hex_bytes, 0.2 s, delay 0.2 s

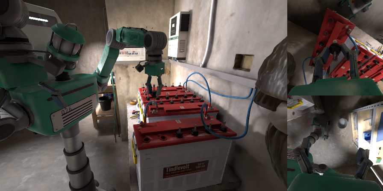R -239 146 251, 0 100 0, -35 0 -94, 116. L 47 189 567, 0 100 0, -76 0 65, 33. Base. Camera 765, 0 34 94, 100 1 0

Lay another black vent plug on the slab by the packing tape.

8078048038008008000008017F9803800800800FFF800800800
